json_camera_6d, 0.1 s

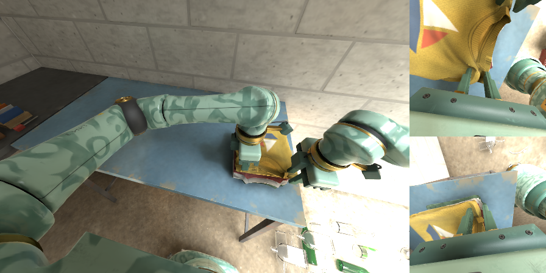R 258 114 418, -2 54 84, -18 82 -54, 22. L 124 78 445, 11 66 74, -16 75 -64, 28. Base. Camera 1299, 0 -65 -76
{"right": {"position": [0.258, 0.114, 0.418], "rotation": [0.984, 0.159, -0.083, -0.179, 0.824, -0.537], "gripper": 0.022}, "left": {"position": [0.124, 0.078, 0.445], "rotation": [0.981, 0.049, -0.186, -0.159, 0.750, -0.642], "gripper": 0.028}, "base": [0.000, 0.000, 0.000]}

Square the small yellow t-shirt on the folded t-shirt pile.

{"right": {"position": [0.258, 0.112, 0.414], "rotation": [0.984, 0.159, -0.084, -0.179, 0.825, -0.536], "gripper": 0.022}, "left": {"position": [0.124, 0.076, 0.441], "rotation": [0.981, 0.050, -0.185, -0.159, 0.749, -0.644], "gripper": 0.028}, "base": [0.000, 0.000, 0.000]}
